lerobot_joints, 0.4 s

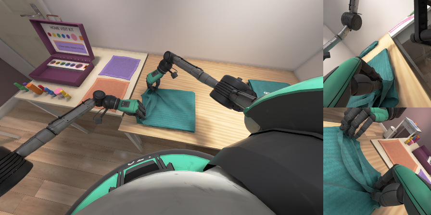R joints 49 27 -47 59 84 -74 -77, 533 -143 39, 0 1 -100, 1 100 1, 0, tips 16 39 125, 23 50 125, 4 48 126, -13 47 121, -27 49 109. L joints 48 30 -72 76 123 -65 -97, 366 -22 47, -19 -43 -88, 38 80 -47, 0, tips 15 -44 125, 21 -55 127, 4 -48 126, -12 -47 122, -28 -49 109. Torso joints 332. Base. Head -20 56. Camera 86 -24 574, 49 -19 -85, -34 -94 2
{"right_j1.pos": 48.9, "right_j2.pos": 26.6, "right_j3.pos": -46.5, "right_j4.pos": 58.7, "right_j5.pos": 84.3, "right_j6.pos": -74.5, "right_j7.pos": -77.3, "right_grip.pos": 0, "right_thumb_x.pos": 15.8, "right_thumb_y.pos": 38.6, "right_thumb_z.pos": 125.2, "right_index_x.pos": 22.5, "right_index_y.pos": 49.6, "right_index_z.pos": 125.5, "right_middle_x.pos": 4.2, "right_middle_y.pos": 48.2, "right_middle_z.pos": 126.4, "right_ring_x.pos": -12.8, "right_ring_y.pos": 47.4, "right_ring_z.pos": 121.4, "right_little_x.pos": -27.2, "right_little_y.pos": 49.1, "right_little_z.pos": 109.5, "left_j1.pos": 47.5, "left_j2.pos": 30.0, "left_j3.pos": -72.2, "left_j4.pos": 76.4, "left_j5.pos": 123.1, "left_j6.pos": -65.4, "left_j7.pos": -96.6, "left_grip.pos": 0, "left_thumb_x.pos": 14.7, "left_thumb_y.pos": -43.8, "left_thumb_z.pos": 125.4, "left_index_x.pos": 20.8, "left_index_y.pos": -55.4, "left_index_z.pos": 126.9, "left_middle_x.pos": 4.4, "left_middle_y.pos": -47.7, "left_middle_z.pos": 125.6, "left_ring_x.pos": -12.4, "left_ring_y.pos": -47.1, "left_ring_z.pos": 121.9, "left_little_x.pos": -28.1, "left_little_y.pos": -48.5, "left_little_z.pos": 109.0, "t1.pos": 332.3, "forward.pos": 0.0, "left.pos": 0.0, "turn_left.pos": 0.0, "pan.pos": -20.0, "tilt.pos": 56.0}

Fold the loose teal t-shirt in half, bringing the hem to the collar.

{"right_j1.pos": 48.6, "right_j2.pos": 28.4, "right_j3.pos": -47.7, "right_j4.pos": 62.9, "right_j5.pos": 83.5, "right_j6.pos": -70.0, "right_j7.pos": -68.1, "right_grip.pos": 0, "right_thumb_x.pos": 16.3, "right_thumb_y.pos": 55.5, "right_thumb_z.pos": 118.6, "right_index_x.pos": 20.4, "right_index_y.pos": 39.9, "right_index_z.pos": 121.8, "right_middle_x.pos": 4.6, "right_middle_y.pos": 43.0, "right_middle_z.pos": 123.6, "right_ring_x.pos": -12.7, "right_ring_y.pos": 47.7, "right_ring_z.pos": 121.2, "right_little_x.pos": -27.3, "right_little_y.pos": 49.1, "right_little_z.pos": 109.5, "left_j1.pos": 48.3, "left_j2.pos": 31.1, "left_j3.pos": -72.6, "left_j4.pos": 78.3, "left_j5.pos": 122.1, "left_j6.pos": -65.0, "left_j7.pos": -94.8, "left_grip.pos": 0, "left_thumb_x.pos": 17.1, "left_thumb_y.pos": -62.7, "left_thumb_z.pos": 118.9, "left_index_x.pos": 19.9, "left_index_y.pos": -43.1, "left_index_z.pos": 122.7, "left_middle_x.pos": 4.9, "left_middle_y.pos": -43.3, "left_middle_z.pos": 123.5, "left_ring_x.pos": -12.4, "left_ring_y.pos": -47.0, "left_ring_z.pos": 121.9, "left_little_x.pos": -28.0, "left_little_y.pos": -48.5, "left_little_z.pos": 109.0, "t1.pos": 332.3, "forward.pos": 0.0, "left.pos": 0.0, "turn_left.pos": 0.0, "pan.pos": -20.0, "tilt.pos": 56.0}
